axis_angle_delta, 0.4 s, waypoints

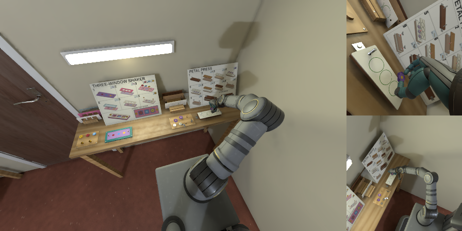R 491 -302 884, -1 -22 -98, 100 6 -2, 12, tips 14 21 90, 14 55 92, 5 37 57. Base. Camera 12 138 1543, 59 -16 -79, -26 -96 0

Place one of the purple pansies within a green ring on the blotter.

position: -0.3 -2.7 -3.2; rotation: 0.01 -0.05 -1.00 6.5; gripper: 1.0; thumb: 0.0 0.1 -0.1; index: 0.0 -0.3 -0.1; middle: 0.0 0.0 0.0
base: 0.0 0.0 0.0
